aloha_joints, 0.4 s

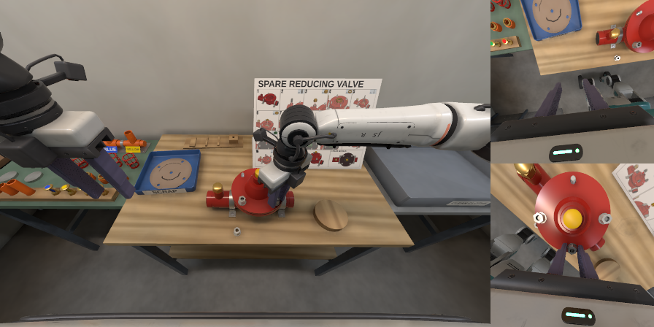R joints 92 31 -99 111 -91 82 -137, 396 -93 126, 0 0 -100, 60 -80 0, 27. L joints 103 67 -79 128 -71 105 -117, 329 270 278, 0 0 -100, 0 -100 0, 55. Torso joints 393. Base. Head 0 48. Camera 149 0 560, 67 0 -74, 0 -100 0
[1.800, 1.172, -1.374, 2.228, -1.241, 1.834, -2.036, 0.43, 1.611, 0.540, -1.722, 1.941, -1.582, 1.433, -2.389, 0.21, 0.393, 0.000, 0.000, 0.000, 0.001, 0.837]

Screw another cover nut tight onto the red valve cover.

[1.800, 1.172, -1.374, 2.228, -1.241, 1.834, -2.036, 0.43, 1.611, 0.539, -1.722, 1.941, -1.582, 1.433, -2.379, 0.00, 0.393, 0.000, 0.000, 0.000, 0.000, 0.837]
